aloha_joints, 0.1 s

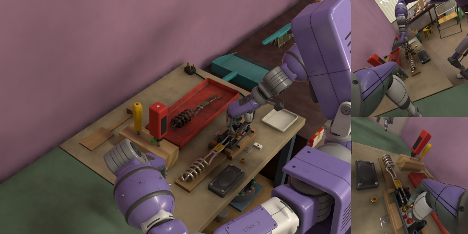R joints 149 48 -131 127 63 -34 50, 460 -92 904, 0 0 -100, 73 68 0, 0, tips 9 36 123, 16 59 124, 6 43 69, -10 41 61. L joints 113 82 -73 102 122 -78 -58, 435 323 983, 1 0 -100, -23 97 0, 66, tips 15 8 124, 16 -102 125, 6 -43 74, -10 -40 66. Torso joints 373. Base. Camera -154 909 1926, 51 -57 -64, -74 -68 2
[1.965, 1.435, -1.280, 1.782, 2.126, -1.363, -1.016, 0.69, 0.015, 0.008, 0.124, 0.016, -0.102, 0.125, 0.006, -0.043, 0.074, -0.010, -0.040, 0.066, 2.601, 0.841, -2.294, 2.221, 1.105, -0.593, 0.868, 0.00, 0.009, 0.036, 0.123, 0.016, 0.059, 0.124, 0.006, 0.043, 0.069, -0.010, 0.041, 0.061, 0.373, 0.000, 0.000, 0.000]

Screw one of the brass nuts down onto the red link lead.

[1.965, 1.433, -1.280, 1.780, 2.124, -1.364, -1.015, 0.68, 0.015, 0.008, 0.124, 0.016, -0.102, 0.125, 0.006, -0.044, 0.074, -0.010, -0.040, 0.066, 2.607, 0.841, -2.306, 2.205, 1.183, -0.545, 0.735, 0.13, 0.017, 0.026, 0.124, 0.015, 0.065, 0.126, 0.006, 0.044, 0.071, -0.010, 0.041, 0.066, 0.373, 0.000, 0.000, 0.000]
